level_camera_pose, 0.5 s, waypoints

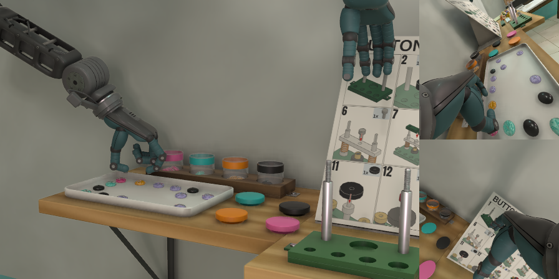R 228 61 958, 0 100 0, 49 0 87, 96, tips 15 -12 123, 21 106 124, 4 106 125, -13 107 122. L -144 288 1228, 1 100 0, -99 1 13, 20, tips 17 -22 106, 17 -71 108, 6 -43 74, -10 -40 66. Camera 312, 0 17 98, 100 0 0
R557515489500600500549500587096t500500500i500500500m500500500r500500500 L464572557501600500401501513020t500500500i500500500m500500500r500500500

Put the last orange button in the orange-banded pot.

L465576557501600500401501513021m500500499
